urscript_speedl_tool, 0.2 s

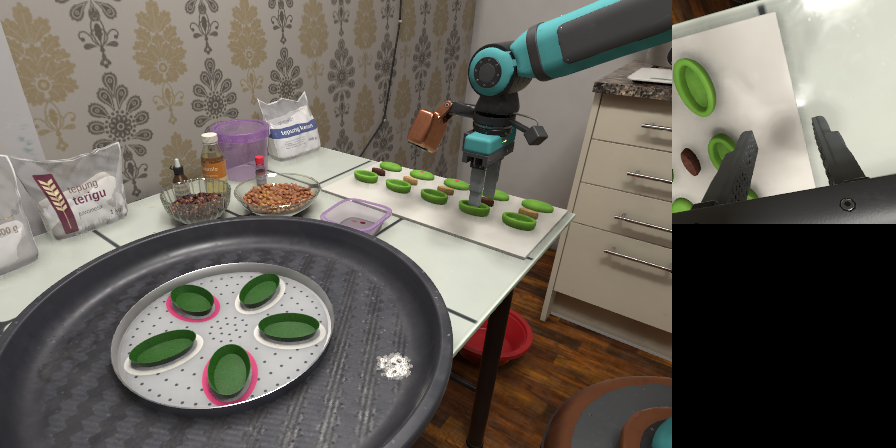R 268 351 780, -1 100 0, -66 -1 -75, 49. Camera 449, -1 46 89, 100 2 0

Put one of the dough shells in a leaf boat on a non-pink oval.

speedl(in_tool([0.105, -0.203, 0.025, 0.00, 0.00, 0.00]), a=5)
rq_move(140)
